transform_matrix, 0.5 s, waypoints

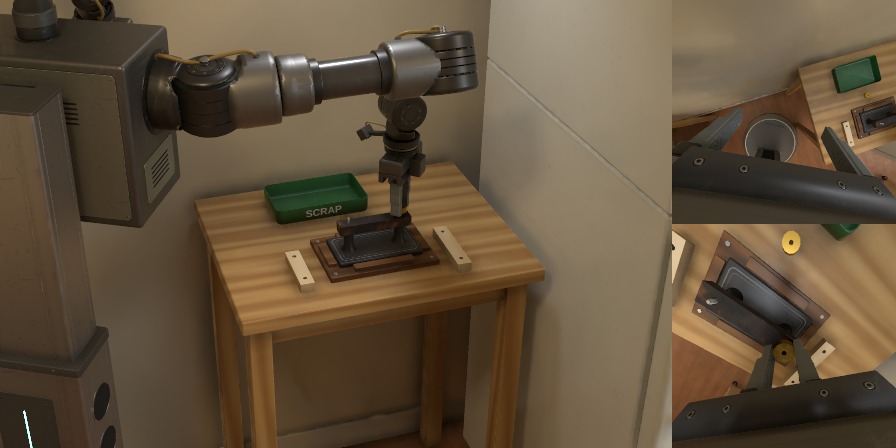R 438 -496 902, 0 0 -100, 98 -20 0, 27. L 337 19 1171, 34 0 -94, 1 -100 0, 110. Base. Camera -1361 -798 1930, 84 20 -51, 23 -97 -1
right matrix: 0.198 0.980 0.004 0.438 0.980 -0.198 0.003 -0.496 0.003 0.003 -1.000 0.902; gripper: 0.027
left matrix: 0.939 0.008 0.343 0.337 0.007 -1.000 0.002 0.019 0.343 0.001 -0.939 1.171; gripper: 0.110
base: 0.000 0.000 0.000

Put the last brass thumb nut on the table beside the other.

right matrix: -0.343 0.939 0.002 0.438 0.939 0.343 0.006 -0.496 0.005 0.004 -1.000 0.905; gripper: 0.021
left matrix: 0.939 0.008 0.344 0.336 0.008 -1.000 0.002 0.019 0.344 0.001 -0.939 1.171
